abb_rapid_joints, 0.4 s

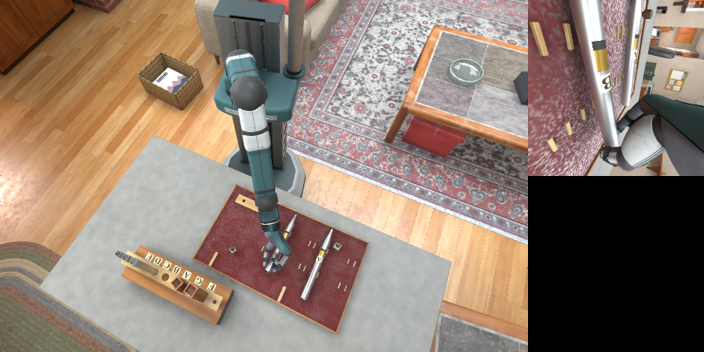R joints -24 52 104 -34 -71, 665 245 46, 76 -28 -59, 28 96 -10, 9, tips 16 30 124, 15 63 126, 7 44 67. Torso joints 700. Base. Camera 861 331 1154, -42 -15 -89, -24 97 -5
MoveAbsJ [-24.4,52.0,104.3,-34.1,-70.9], vmax, fine, tool0;
g_MoveTo 8.8;
Set_thumb [15.5,30.0,124.2];
Set_index [15.4,63.5,125.5];
Set_middle [6.7,44.1,67.1];
Set_torso [700.3];
Set_base [0.0,0.0,0.0];

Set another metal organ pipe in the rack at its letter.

MoveAbsJ [-24.7,42.4,111.1,-36.5,-69.6], vmax, fine, tool0;
g_MoveTo 0.0;
Set_thumb [15.9,36.2,122.8];
Set_index [16.0,57.6,124.1];
Set_middle [6.6,44.0,67.4];
Set_base [-0.1,0.0,0.0];
